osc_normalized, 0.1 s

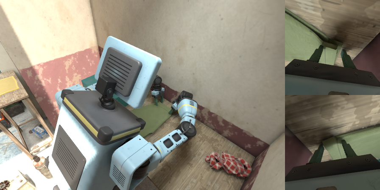R 648 -65 25, -6 35 -94, -100 0 6, 59. L 650 71 22, -9 -33 -94, 100 -6 -7, 58. Base. Camera -125 -456 924, 54 51 -66, 70 -71 2

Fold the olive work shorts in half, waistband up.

[-0.001, 0.002, -0.003, 0.000, 0.000, 0.000, -0.07, 0.000, 0.000, 0.000, 0.000, 0.000, 0.000, -0.05, 0.000, 0.000, 0.000]
